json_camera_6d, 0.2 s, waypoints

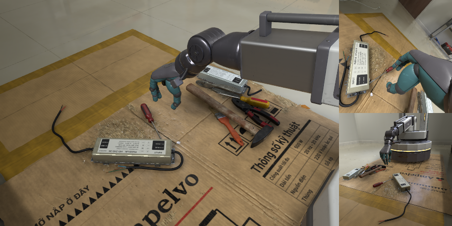R -13 -36 753, 1 73 69, -77 -44 47, 45, tips 15 16 122, 24 76 123, 6 77 123, -9 32 79, -18 32 71. Camera 655, 0 -73 -68
{"arm": {"position": [-0.013, -0.036, 0.753], "rotation": [-0.642, 0.529, -0.555, -0.767, -0.438, 0.469], "gripper": 0.045, "thumb": [0.015, 0.016, 0.122], "index": [0.024, 0.076, 0.123], "middle": [0.006, 0.077, 0.123], "ring": [-0.009, 0.032, 0.079], "little": [-0.018, 0.032, 0.071]}}

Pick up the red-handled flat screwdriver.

{"arm": {"position": [-0.031, -0.018, 0.745], "rotation": [-0.633, 0.530, -0.565, -0.774, -0.431, 0.464], "gripper": 0.038, "thumb": [0.015, 0.018, 0.122], "index": [0.024, 0.072, 0.123], "middle": [0.006, 0.071, 0.122], "ring": [-0.009, 0.031, 0.077], "little": [-0.018, 0.032, 0.072]}}
